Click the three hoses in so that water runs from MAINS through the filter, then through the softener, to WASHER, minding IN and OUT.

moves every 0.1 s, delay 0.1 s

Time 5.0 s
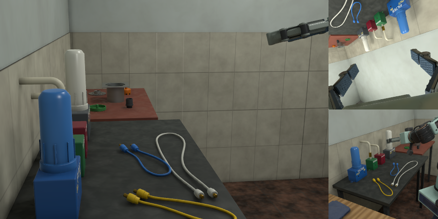C514 R562517481418529550448499415138e653468522

hold
Re496500502
Re490499504
Re487499505
Re486499505
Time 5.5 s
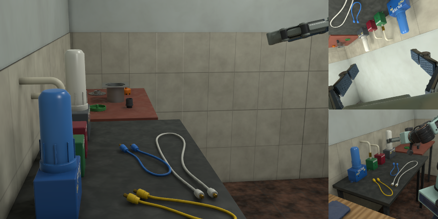C514 R562517481418529550448499415138e651468523

Re486499504
Re486499504
Re488499504
hold
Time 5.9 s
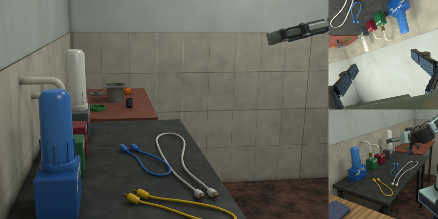C514 R562517481418529550448499415138e645467525

hold
hold
B501499500
B504496500
B509492500
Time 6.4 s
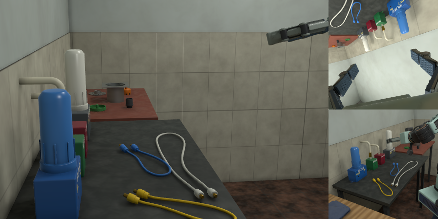C514 R562517481418529550448499415138e644467526

B515488500
B520484500
B524479500
B528475499
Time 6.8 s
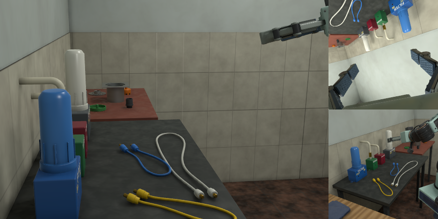C514 R559517488418529550448499415138e641467533

B532472499
B536470500
B539468500
B541465500
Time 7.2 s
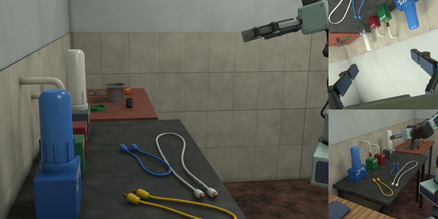C514 R552517505418529550447499415138e634467549

B543463499
B544462499
B545462500
B544462500
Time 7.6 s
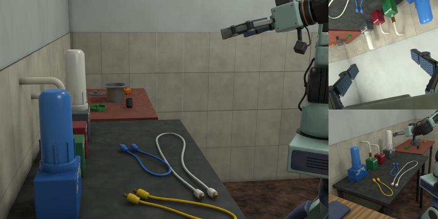C514 R541517531419529550447499415138e622467578

B544463500
B542464499
B541465499
B538467500
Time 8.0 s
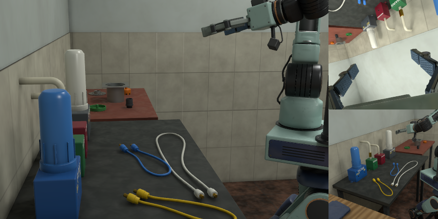C514 R533517551419529550447499415138e615467595

B536470500
B532473500
B528476500
B523480500
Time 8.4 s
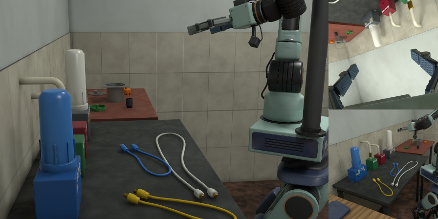C514 R525517570419529550447499415138e607467614

B519484499
B514488499
B509492500
hold
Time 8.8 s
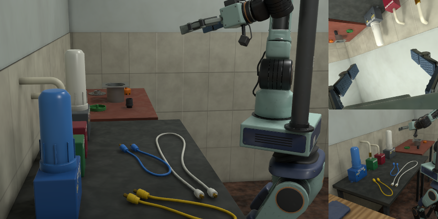C514 R520517580419529550447499415138e603467624

hold
hold
hold
hold
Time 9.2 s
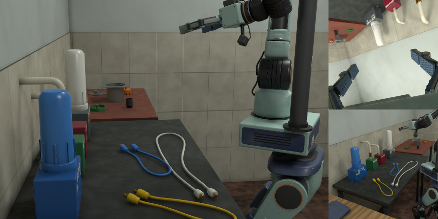C514 R520517581419529550447499415138e602467625

hold
R498503501498501500500
R495509502494503499500
R492516504490506498500
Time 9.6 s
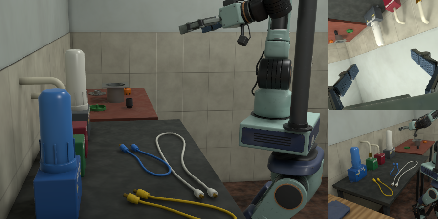C514 R520517581419530550447498415138e602467625

R490522505485509497500
R487529507480512497500e503498491
R485534508475515498500e503498488
R483537509471519499500e501498488
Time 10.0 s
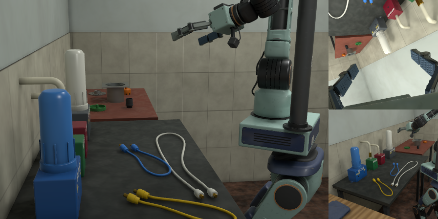C514 R515529584429546553433479428138e602466620

R481539510467524501500e499498487
R479540511463529503500e497498486
R475538511460534506500e495498486
R470534514457539509500e494498486
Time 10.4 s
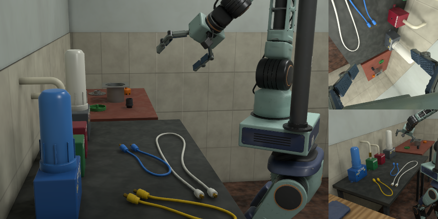C514 R508544588445567549417454469138e601465615

R463528518455544513500e492498487
R456521525454549517500e490498488
R450512534455553520500
R444502548456556524500
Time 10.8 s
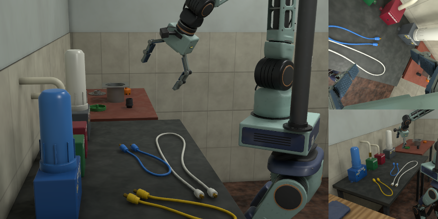C514 R489557598456586528444450566138e595464607

R443492563458556527500
R448487575461555529500
R464509547473542519500
R482540501487525504500
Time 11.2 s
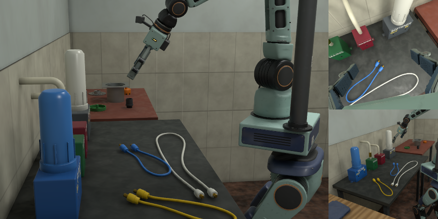C514 R467555625443580520529497596138e586465604

R493557471495515495500
R499557469497513494500
R503551475498512495500
R505548477498512495500
